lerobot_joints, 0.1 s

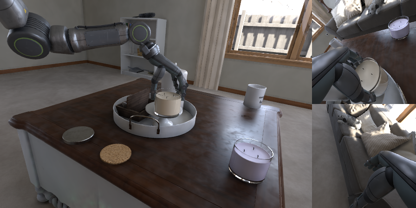R joints 10 46 117 39 -83 22, 567 -451 798, 0 0 -100, 100 0 0, 114, tips 18 -13 147, 25 124 148, 5 125 149, -15 125 145, -33 123 122. L joints 8 36 93 37 -63 -1, 599 485 640, -1 0 -100, -100 8 1, 92, tips 18 -3 148, 25 -114 149, 5 -111 149, -15 -107 145, -32 -108 129. Torso joints 651. Camera 391 -140 871, 24 90 -38, 97 -23 6
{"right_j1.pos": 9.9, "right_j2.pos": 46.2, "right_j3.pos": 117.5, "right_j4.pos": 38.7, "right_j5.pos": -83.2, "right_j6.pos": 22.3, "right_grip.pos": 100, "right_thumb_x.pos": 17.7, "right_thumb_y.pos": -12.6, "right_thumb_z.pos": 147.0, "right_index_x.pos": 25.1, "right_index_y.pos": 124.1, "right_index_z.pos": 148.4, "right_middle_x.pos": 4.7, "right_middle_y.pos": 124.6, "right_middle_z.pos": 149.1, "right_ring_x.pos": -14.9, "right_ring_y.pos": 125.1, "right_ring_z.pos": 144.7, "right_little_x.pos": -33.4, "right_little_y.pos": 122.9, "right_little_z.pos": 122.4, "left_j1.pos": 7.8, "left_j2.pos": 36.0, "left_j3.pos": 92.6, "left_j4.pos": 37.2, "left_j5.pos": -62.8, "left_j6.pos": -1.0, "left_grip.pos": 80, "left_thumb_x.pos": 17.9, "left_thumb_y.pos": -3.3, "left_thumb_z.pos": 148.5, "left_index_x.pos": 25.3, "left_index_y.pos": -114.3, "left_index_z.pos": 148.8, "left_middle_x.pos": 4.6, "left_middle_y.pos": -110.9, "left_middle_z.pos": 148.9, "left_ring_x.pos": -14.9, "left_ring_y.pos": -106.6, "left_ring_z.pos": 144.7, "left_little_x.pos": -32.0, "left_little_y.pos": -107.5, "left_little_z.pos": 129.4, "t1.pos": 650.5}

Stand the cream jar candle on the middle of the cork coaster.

{"right_j1.pos": 9.8, "right_j2.pos": 46.3, "right_j3.pos": 117.6, "right_j4.pos": 38.8, "right_j5.pos": -83.1, "right_j6.pos": 22.4, "right_grip.pos": 100, "right_thumb_x.pos": 17.7, "right_thumb_y.pos": -12.6, "right_thumb_z.pos": 147.0, "right_index_x.pos": 25.1, "right_index_y.pos": 124.1, "right_index_z.pos": 148.4, "right_middle_x.pos": 4.7, "right_middle_y.pos": 124.6, "right_middle_z.pos": 149.1, "right_ring_x.pos": -14.9, "right_ring_y.pos": 125.1, "right_ring_z.pos": 144.7, "right_little_x.pos": -33.4, "right_little_y.pos": 122.9, "right_little_z.pos": 122.4, "left_j1.pos": 7.7, "left_j2.pos": 37.3, "left_j3.pos": 95.1, "left_j4.pos": 37.8, "left_j5.pos": -64.3, "left_j6.pos": 0.6, "left_grip.pos": 67, "left_thumb_x.pos": 20.1, "left_thumb_y.pos": -43.7, "left_thumb_z.pos": 144.5, "left_index_x.pos": 24.1, "left_index_y.pos": -88.6, "left_index_z.pos": 149.8, "left_middle_x.pos": 4.7, "left_middle_y.pos": -98.4, "left_middle_z.pos": 148.1, "left_ring_x.pos": -14.8, "left_ring_y.pos": -106.8, "left_ring_z.pos": 144.7, "left_little_x.pos": -32.4, "left_little_y.pos": -109.5, "left_little_z.pos": 129.3, "t1.pos": 650.8}
